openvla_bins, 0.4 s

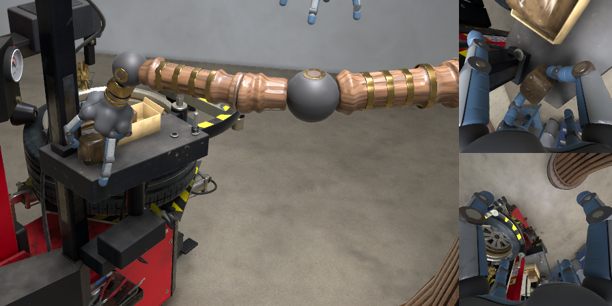R 264 -427 1612, -8 83 55, -33 50 -80, 195, tips 0 -110 179, 109 0 179, 0 109 179, -109 0 179. L -356 -27 1429, -47 58 66, 81 -1 58, 65, tips 0 43 178, 124 0 174, 0 -42 178, -118 0 175. Camera 844, 8 -83 -55

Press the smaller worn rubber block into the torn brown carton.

128 128 128 128 128 128 255 128 128 128 128 128 128 128 128 128 128 128 128 129 126 126 128 128 128 66 128 128 128 128 128 128 128 128 128 128 128 128
